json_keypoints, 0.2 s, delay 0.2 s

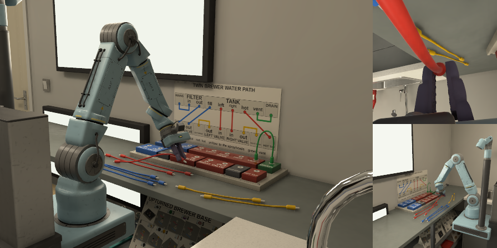R 415 -106 102, -8 -58 -81, 99 -14 0, 12. Base. Camera -575 -856 474, 79 58 -19, 59 -81 2
{"arm": {"points": [425.3, -36.1, 199.2, 399.2, -103.9, 102.4, 431.1, -108.6, 102.4]}, "base": [0.0, 0.0, 0.000]}

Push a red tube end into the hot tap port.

{"arm": {"points": [429.3, -153.1, 264.8, 421.2, -183.9, 148.6, 440.6, -188.9, 150.3]}, "base": [0.0, 0.2, 0.000]}
